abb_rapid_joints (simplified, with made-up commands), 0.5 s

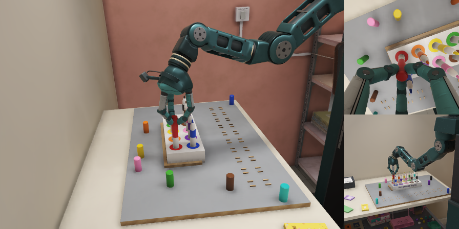R joints 6 46 64 17 -71 150, 686 -43 154, 6 -6 -100, -92 -39 -4, 13, tips 0 -14 151, 13 7 151, -14 8 151. Torso joints 701. Camera 947 638 498, -32 -85 -41, -93 38 -6
MoveAbsJ [6.1,46.2,64.0,16.6,-71.1,149.8], v10, fine, tool0;
g_MoveTo 13.3;
Set_thumb [0.0,-14.0,151.1];
Set_index [12.8,7.4,151.4];
Set_middle [-14.0,8.1,151.2];
Set_torso [701.0];

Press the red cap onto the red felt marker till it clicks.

MoveAbsJ [6.1,46.0,63.7,16.6,-70.6,149.6], v10, fine, tool0;
g_MoveTo 0.0;
Set_thumb [0.0,-8.0,148.1];
Set_index [4.8,2.4,147.4];
Set_middle [-6.0,3.1,147.2];
